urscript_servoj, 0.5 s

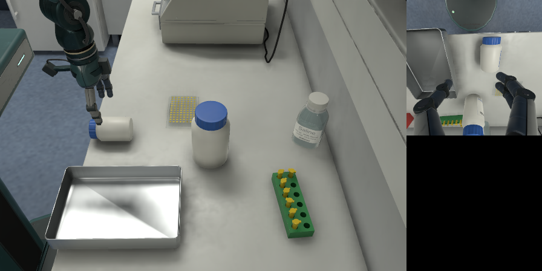R joints 50 -87 15 141 -9 20 -46, 344 23 155, 9 0 -100, -2 100 0, 71, tips 0 -43 122, 10 42 123, -10 42 123. Torso joints 838. Camera 566 -572 689, 0 69 -72, 100 1 1
servoj([0.8756, -1.5215, 0.2609, 2.4573, -0.1606, 0.3570, -0.7965])
rq_move(84)
set_thumb([0.000, -0.043, 0.122])
set_index([0.010, 0.042, 0.123])
set_middle([-0.010, 0.042, 0.123])
set_torso([0.838])

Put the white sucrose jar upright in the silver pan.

servoj([1.0628, -2.0099, 0.5114, 2.3556, -0.5490, 0.2219, -0.0949])
rq_move(78)
set_thumb([0.000, -0.044, 0.122])
set_index([0.010, 0.044, 0.123])
set_middle([-0.010, 0.044, 0.123])
